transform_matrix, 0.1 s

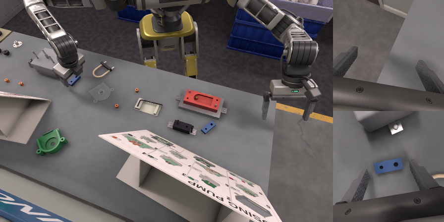R 241 -452 32, -22 -27 -94, -78 62 0, 76. L 590 279 101, 42 4 -90, -28 -94 -18, 110. Base. Camera 838 -137 673, -50 6 -86, 16 99 -2
right matrix: -0.582 -0.783 -0.221 0.241 -0.733 0.623 -0.275 -0.452 0.353 0.002 -0.936 0.032; gripper: 0.076
left matrix: 0.862 -0.279 0.424 0.590 -0.328 -0.944 0.044 0.279 0.388 -0.177 -0.905 0.101; gripper: 0.110
base: 0.000 0.000 0.000

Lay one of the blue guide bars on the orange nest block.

right matrix: -0.581 -0.783 -0.222 0.237 -0.733 0.622 -0.275 -0.457 0.353 0.003 -0.935 0.018
